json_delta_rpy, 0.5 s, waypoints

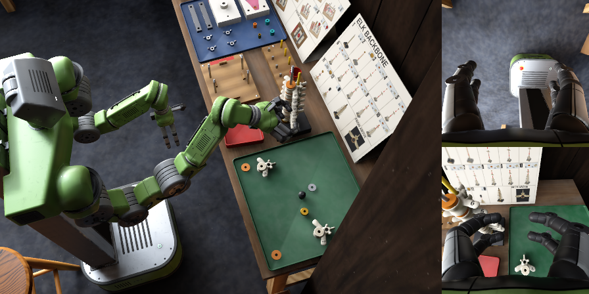R 728 -117 1047, 80 0 -60, 0 -100 0, 40, tips 18 -28 131, 18 28 131, -18 28 131, -18 -28 131. L 343 184 715, 0 0 -100, 0 -100 0, 126, tips 18 74 147, 18 -74 147, -18 -74 147, -18 74 147. Base. Camera 401 -746 2196, 7 47 -88, 96 -28 -7

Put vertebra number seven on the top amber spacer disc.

{"right": {"position": {"x": 3.9, "y": -179.0, "z": -91.0}, "rotation": {"roll": 0.1, "pitch": 0.2, "yaw": 0.8}, "thumb": {"thumb_x": 0.0, "thumb_y": -0.1, "thumb_z": 0.0}, "index": {"index_x": 0.0, "index_y": 0.2, "index_z": 0.0}, "middle": {"middle_x": 0.0, "middle_y": -0.3, "middle_z": 0.1}, "ring": {"ring_x": 0.0, "ring_y": -0.3, "ring_z": -0.4}}, "left": {"position": {"x": -0.3, "y": -0.1, "z": 0.1}, "rotation": {"roll": 0.1, "pitch": 0.0, "yaw": 0.0}}, "base": {"forward": -0.1, "left": 0.1, "turn_left": 0.0}}
